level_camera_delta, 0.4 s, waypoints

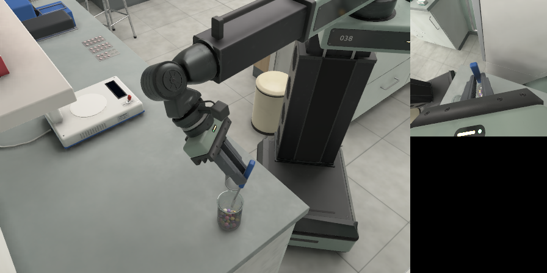R 67 563 428, 57 79 -21, -35 0 -94, 15. Camera 767, -1 72 69, 100 1 0

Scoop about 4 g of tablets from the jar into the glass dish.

R500547500500500500485
